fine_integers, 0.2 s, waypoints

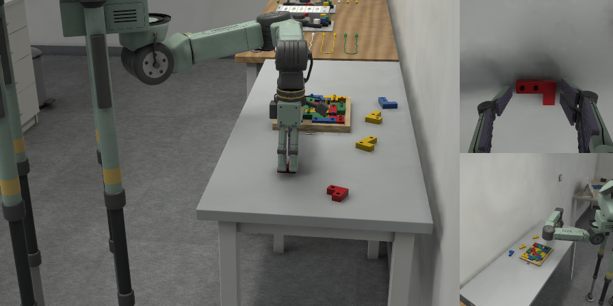R 509 -302 26, 0 0 -100, -41 -91 0, 79. Base. Camera 44 -1704 662, 21 90 -39, 97 -23 -2
50947,-30161,2605,30701,-6588,-24,7866,0,0,0

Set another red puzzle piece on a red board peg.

50941,-30166,2610,30698,-6590,-29,5863,-12,13,0
